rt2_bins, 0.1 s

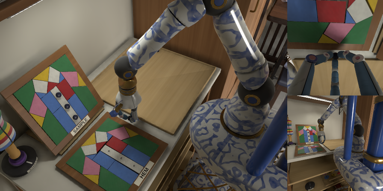R 394 256 60, 0 -1 -100, 94 -34 1, 15, tips 0 -15 146, 14 8 147, -14 8 146. Base. Camera -59 680 845, 46 -51 -73, -75 -66 -1

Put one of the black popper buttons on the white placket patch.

0 124 149 128 128 128 128 254 128 128 128 128 128 128 128 128 128 128 128 128
